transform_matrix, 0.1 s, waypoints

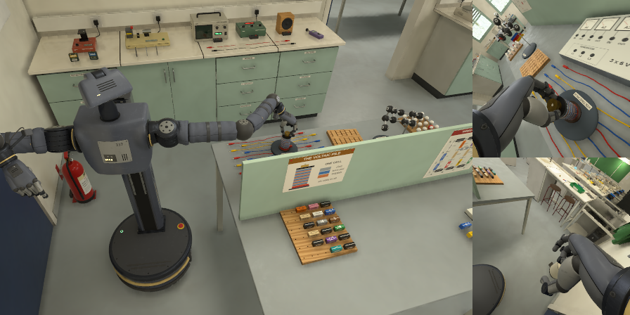R 357 -203 359, -12 17 -98, 82 57 0, 40, tips 15 9 116, 15 85 117, 7 43 74, -10 40 66, -22 39 59. L -141 844 128, -1 -1 -100, -21 -98 1, 21, tips 17 -28 124, 24 -65 125, 6 -64 125, -9 -40 60, -21 -39 55. Base. Camera 1147 358 1238, -71 11 -70, 13 99 3
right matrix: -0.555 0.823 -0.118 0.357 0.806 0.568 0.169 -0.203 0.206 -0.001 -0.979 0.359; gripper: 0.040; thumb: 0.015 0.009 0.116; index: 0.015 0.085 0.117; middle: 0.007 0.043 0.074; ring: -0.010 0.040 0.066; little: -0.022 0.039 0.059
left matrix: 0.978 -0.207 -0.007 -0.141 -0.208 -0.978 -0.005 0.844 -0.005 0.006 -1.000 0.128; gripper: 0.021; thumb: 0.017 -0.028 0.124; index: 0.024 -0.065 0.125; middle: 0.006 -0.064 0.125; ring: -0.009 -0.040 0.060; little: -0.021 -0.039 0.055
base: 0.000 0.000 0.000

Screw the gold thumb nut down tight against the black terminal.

right matrix: -0.555 0.824 -0.114 0.357 0.806 0.567 0.169 -0.202 0.204 0.002 -0.979 0.359; gripper: 0.041; middle: 0.007 0.044 0.073; ring: -0.010 0.041 0.066
left matrix: 0.931 -0.366 -0.004 -0.141 -0.366 -0.931 0.001 0.844 -0.004 0.001 -1.000 0.128; gripper: 0.007; thumb: 0.016 -0.030 0.124; index: 0.024 -0.064 0.124; middle: 0.006 -0.063 0.124; ring: -0.009 -0.040 0.062; little: -0.020 -0.039 0.055
